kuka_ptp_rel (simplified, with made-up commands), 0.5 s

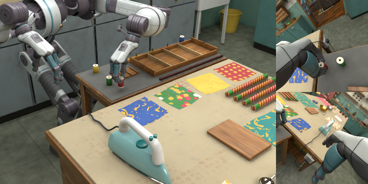R joints 29 82 39 112 83 -86 17, 603 -574 188, 0 0 -100, 100 0 0, 119, tips 21 -14 152, 30 130 154, 6 130 155. L joints 122 10 -75 87 91 -67 -11, 711 -260 69, 0 0 -100, -9 100 0, 19, tips 22 -37 153, 30 -75 154, 6 -77 154. Torso joints 274. Base. Camera 1597 -1317 808, -51 69 -51, 80 60 0

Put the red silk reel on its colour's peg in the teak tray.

R: PTP_REL {A1 -0.05, A2 -0.01, A3 -0.06, A4 0.04, A5 -0.05, A6 0.05, A7 0.03}
L: PTP_REL {A1 0.74, A2 6.29, A3 2.53, A4 5.96, A5 2.38, A6 -2.71, A7 0.28}
L: GRIP(3.6)
